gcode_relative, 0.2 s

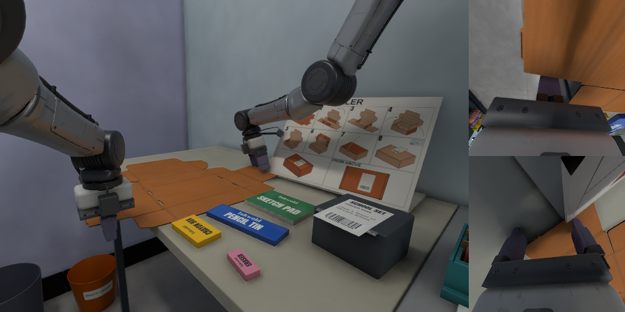R 460 -285 25, -28 -13 -95, -83 53 18, 80. L 411 247 -8, 0 0 -100, -11 -99 0, 0. Base. Camera -85 368 260, 70 -67 -23, -69 -72 1

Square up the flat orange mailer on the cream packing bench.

T1 G91 G1 X0.5 Y-0.2 Z0.0 A-0.1 B0.2 C0.4 S70.7
T2 G91 G1 X-3.2 Y0.4 Z0.1
